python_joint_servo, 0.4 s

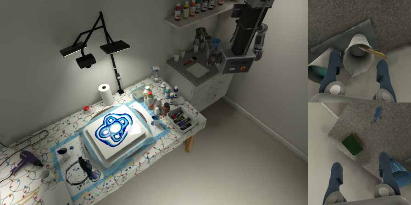R joints 156 9 35 97 45 -60 -10, 388 -141 334, 0 0 -100, 0 100 0, 72. L joints 110 1 7 31 31 -78 -37, 559 247 227, 0 0 -100, 15 99 0, 72. Torso joints 537. Base. Camera -1413 890 1452, 65 -2 -76, -7 -100 -3
right.servo_j([2.716, 0.159, 0.618, 1.689, 0.784, -1.046, -0.176])
right.gripper.move(0.072)
left.servo_j([1.920, 0.012, 0.118, 0.539, 0.540, -1.353, -0.653])
left.gripper.move(0.072)
torso.move(0.537)
base.move(0.000, 0.000, 0.000)

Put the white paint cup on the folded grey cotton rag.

right.servo_j([2.716, 0.159, 0.619, 1.691, 0.784, -1.045, -0.175])
left.servo_j([2.257, 0.064, 0.202, 0.908, 0.764, -1.292, -0.817])
